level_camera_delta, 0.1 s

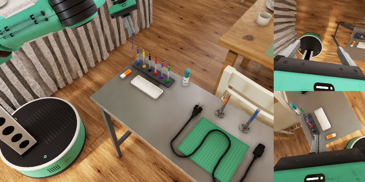R -57 583 770, 30 84 -45, -85 1 -53, 1. L -301 430 1062, 0 100 0, 75 0 -66, 110. Camera 821, -4 80 60, 100 5 0

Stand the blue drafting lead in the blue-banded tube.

R511495525488498494499 L500500500500500500500
